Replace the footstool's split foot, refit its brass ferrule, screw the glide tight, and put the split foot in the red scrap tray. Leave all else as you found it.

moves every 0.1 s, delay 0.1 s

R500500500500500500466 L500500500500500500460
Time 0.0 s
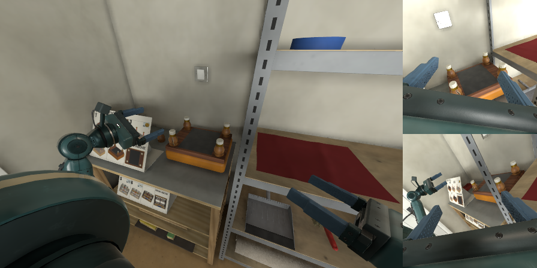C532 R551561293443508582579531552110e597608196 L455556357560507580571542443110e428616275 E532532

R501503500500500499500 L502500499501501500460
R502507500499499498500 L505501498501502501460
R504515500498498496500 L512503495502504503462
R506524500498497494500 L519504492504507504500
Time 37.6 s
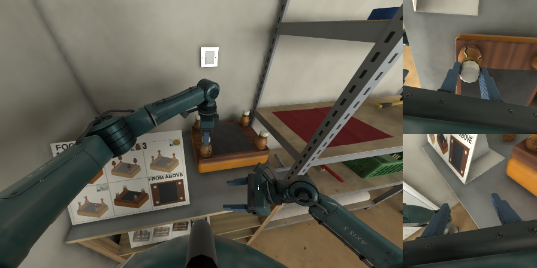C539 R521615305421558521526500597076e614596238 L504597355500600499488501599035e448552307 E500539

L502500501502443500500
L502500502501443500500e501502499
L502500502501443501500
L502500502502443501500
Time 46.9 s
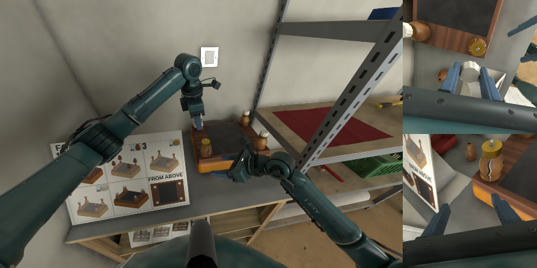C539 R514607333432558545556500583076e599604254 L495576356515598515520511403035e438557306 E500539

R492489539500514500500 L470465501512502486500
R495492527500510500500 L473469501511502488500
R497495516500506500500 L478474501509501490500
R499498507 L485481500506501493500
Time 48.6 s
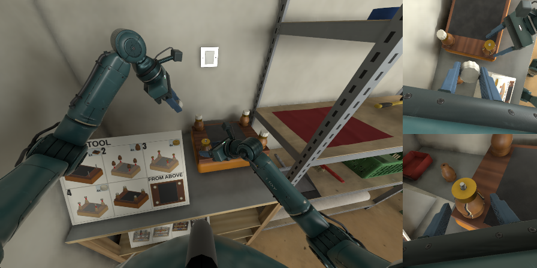C539 R504610355442558557571500571072e580607269 L479557356538586534522527406035e416561300 E500539

R493507507
R497504504
hold
hold
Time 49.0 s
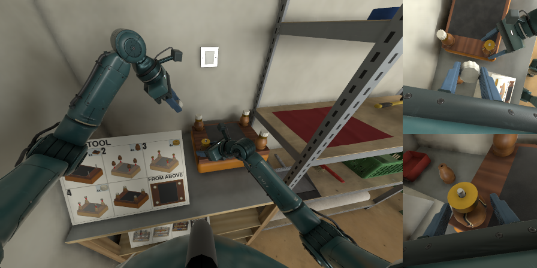C539 R502613358442558557571500571072e577607271 L479557356539586534522527406035e416561300 E500539

R500499499501500500466
hold
hold
hold
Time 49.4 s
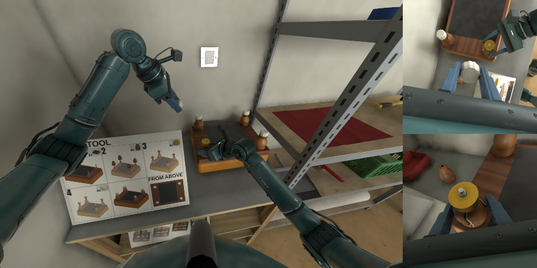C539 R502612357442557558571500571055e577607270 L479557356539586534522527406035e416561301 E500539

hold
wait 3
R500496500
R500489500
R500478501
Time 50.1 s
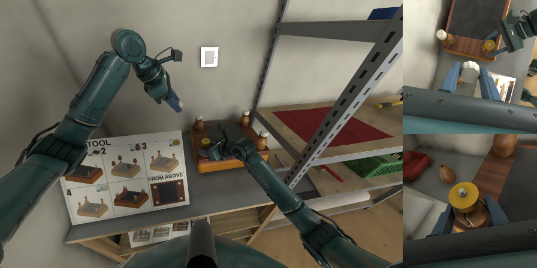C539 R502611357442558558571500571053e577607270 L479557356539586534522527406035e416561300 E500539

R500470500e496494511
R500466500
R500466500
R500466500
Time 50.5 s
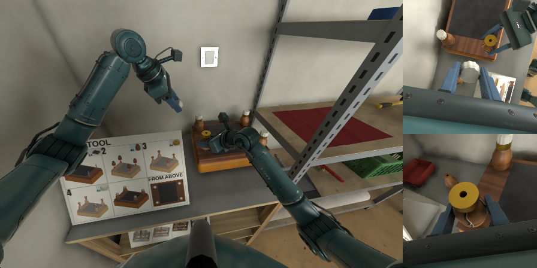C539 R502599358442558558571500571053e576604275 L479557356539586534522527406035e416561300 E500539

R500467498
R500473488500499500500
R499481475500498500500
R500493462500497500500
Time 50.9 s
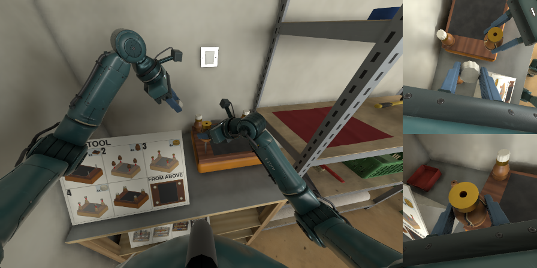C539 R502587354442558557570500571053e576600280 L479557356539586534522527406035e416561300 E500539

R500505455499496500500e510513478
R501520460499495500500e512516470
R501532471500494500500
R502545481500494500500
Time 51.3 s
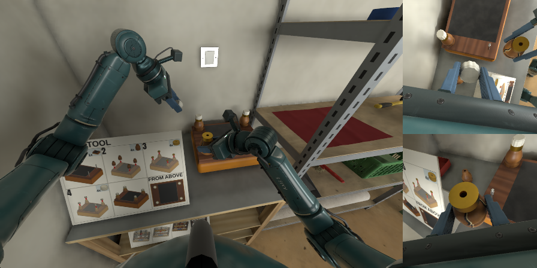C539 R502591338439558554566500575053e580605272 L479557356539586534522527406035e416561301 E500539

R504551487500495500500
R504555490500495500500
R504555491500495500500
R504552492500496500500
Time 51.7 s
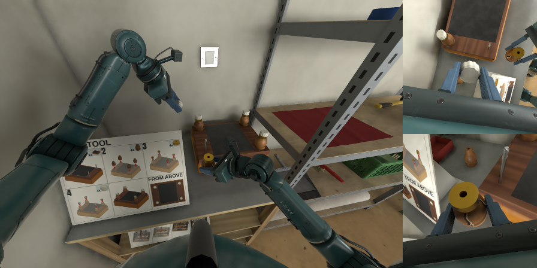C539 R504613332434558549559500580053e587609257 L479558356539586534522527406035e416561300 E500539

R504547493500496500500
R502539496
R501531499
R500522499
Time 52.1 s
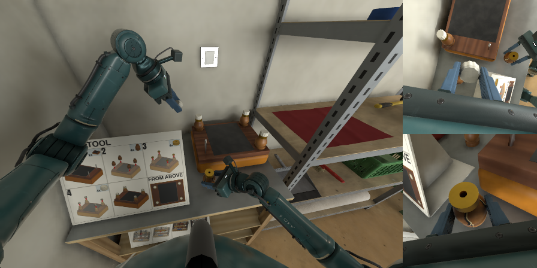C539 R505631330432558545556500583053e591610249 L479558356538586534522527406035e416561300 E500539

R500514499
R500510500
R500507500
R500504500
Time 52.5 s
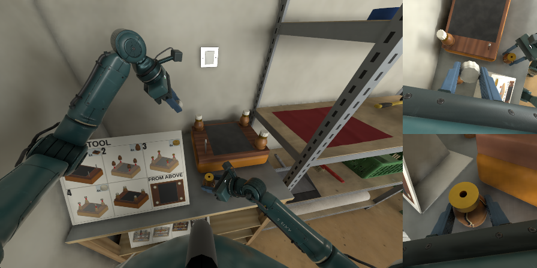C539 R505637330432558546556500583053e591611247 L479558356539586534522527406035e416561300 E500539

hold
hold
R500500500500500500500
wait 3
R500500500500500500519
hold
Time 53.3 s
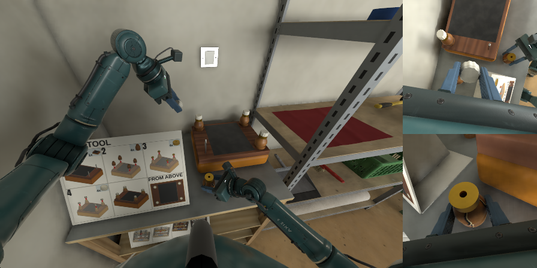C539 R505637330432557546556500583053e591611247 L479558356539586534522527406035e416561300 E500539

hold
hold
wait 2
R501499499
R505498497
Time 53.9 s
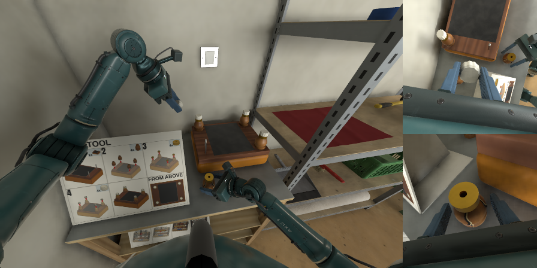C539 R505637330432557546556500583072e591611247 L479557356539586534522527406035e416561300 E500539

R510494493
R517486488
R521478485
R521471487499499499500
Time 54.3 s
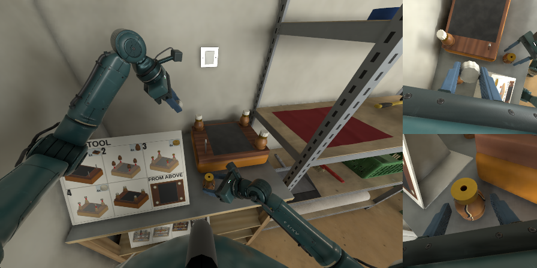C539 R509634327432557546556500583072e595609245 L479558356539586534522527406035e416561300 E500539

R514465494499498499484
R502460506499496499500 L500500500
R492457516499495498500
R486455521499495498500
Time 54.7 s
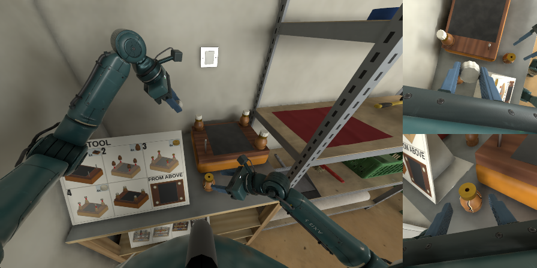C539 R515620325432559543553500584062e602604247 L479557356539586534522527406035e416561301 E500539

R485457523499496498500
R485460525499498498500
R485464528499500499500
R485470532499503499500
